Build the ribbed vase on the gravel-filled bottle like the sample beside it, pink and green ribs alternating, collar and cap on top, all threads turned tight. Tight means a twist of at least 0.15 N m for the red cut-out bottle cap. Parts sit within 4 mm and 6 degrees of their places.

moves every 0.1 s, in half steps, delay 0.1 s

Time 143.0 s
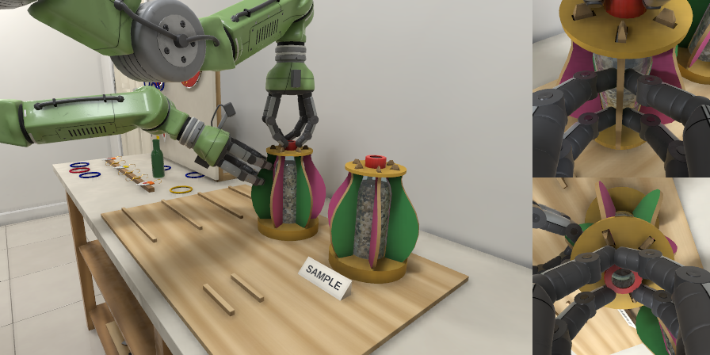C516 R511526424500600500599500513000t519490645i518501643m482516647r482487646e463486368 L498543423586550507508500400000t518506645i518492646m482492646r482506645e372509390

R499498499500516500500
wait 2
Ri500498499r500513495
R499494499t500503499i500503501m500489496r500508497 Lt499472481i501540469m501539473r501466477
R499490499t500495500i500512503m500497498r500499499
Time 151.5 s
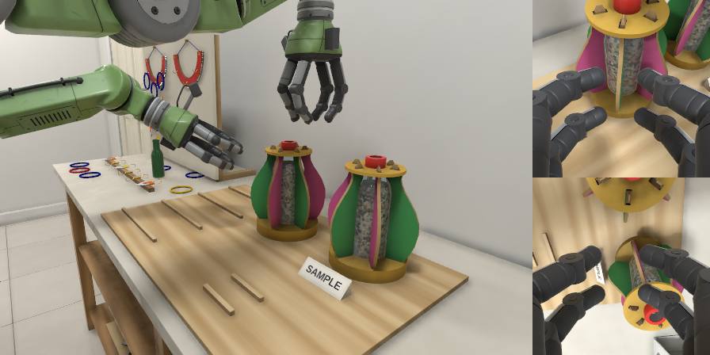C516 R519511403501600500585499553028t519478646i518522647m482522646r482477646e465476355 L482534422586550507508500400024t519520647i518480647m482480646r482519646e358510385

hold
hold
hold
hold
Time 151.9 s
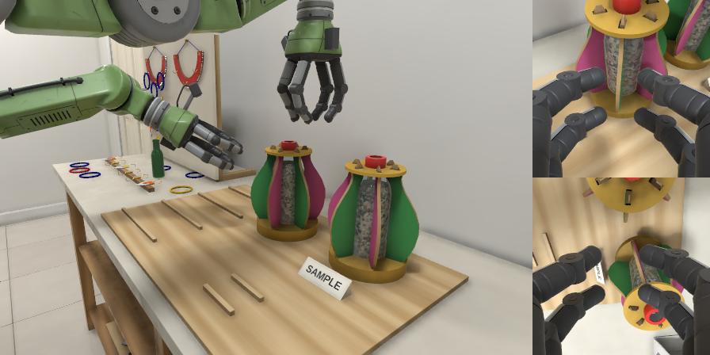C516 R519511403501600500585499553028t519478646i518522647m482522646r482477646e465476355 L482534422586550507508500400024t519520647i518480647m482480646r482519646e358510385

hold
hold
hold
hold
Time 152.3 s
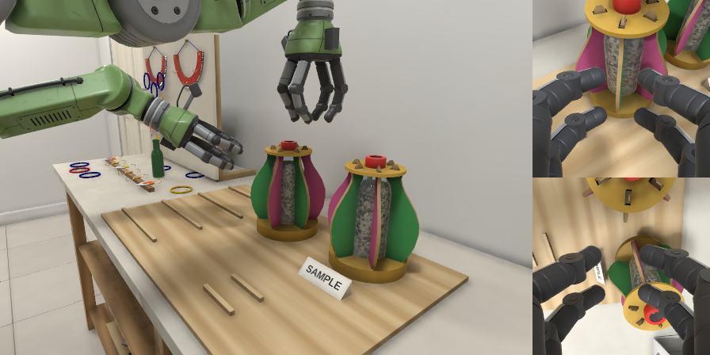C516 R519511403501600500585499553028t519478646i518522647m482522646r482477646e465476355 L482534422586550507508500400024t519520647i518480647m482480646r482519646e358510385

done
